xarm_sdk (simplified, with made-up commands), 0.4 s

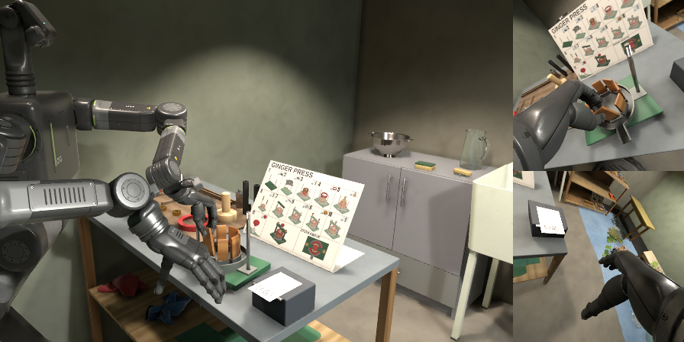R 401 -404 990, 0 0 -100, 99 -17 0, 96, tips 15 -12 123, 21 106 124, 4 106 125, -13 107 122, -28 104 102. L 440 -17 935, 12 -8 -99, -71 -71 -3, 3, tips 14 -37 124, 23 -57 125, 5 -55 126, -10 -43 56, -22 -42 51. Base. Camera 435 -1117 1434, 13 95 -28, 99 -13 1
right.set_servo_cartesian([401.3, -404.5, 989.8, -179.8, -0.1, 80.2])
right.set_gripper_position(850)
right.move_thumb(15.0, -12.0, 123.1)
right.move_index(21.1, 105.6, 124.2)
right.move_middle(4.0, 106.3, 125.3)
right.move_ring(-12.5, 106.7, 121.6)
right.move_little(-28.1, 104.4, 102.2)
left.set_servo_cartesian([439.5, -16.6, 934.7, -178.4, -8.0, -45.2])
left.set_gripper_position(29)
left.move_thumb(14.2, -37.4, 124.1)
left.move_index(23.2, -56.6, 124.8)
left.move_middle(5.1, -54.6, 125.7)
left.move_ring(-9.9, -43.1, 55.8)
left.move_little(-21.7, -41.7, 50.7)
base.move(0.0, 0.0, 0.0)

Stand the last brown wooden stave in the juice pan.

right.set_servo_cartesian([401.3, -404.5, 989.7, -179.9, -0.1, 80.2])
right.move_thumb(14.9, -12.0, 123.1)
left.set_servo_cartesian([441.7, -15.6, 928.1, -176.9, -7.3, -52.0])
left.set_gripper_position(0)
left.move_thumb(14.7, -57.4, 116.2)
left.move_index(21.7, -47.8, 121.2)
left.move_middle(5.2, -43.4, 119.7)
left.move_ring(-10.3, -42.5, 55.8)
left.move_little(-21.3, -41.7, 50.7)
base.move(0.0, -0.1, 0.0)
